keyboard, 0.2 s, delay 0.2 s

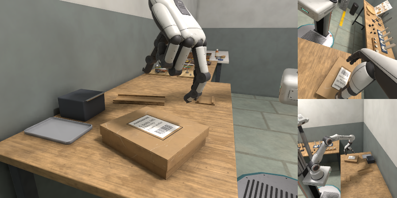R 51 109 471, -24 95 20, 70 31 -64, 128, tips 21 -8 177, 34 142 178, 9 140 178, -14 57 93, -30 55 85. Base. Camera 283, 0 33 95, 100 -1 0

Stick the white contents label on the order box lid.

> d38 r17 w15 i3 q3 j4 z9
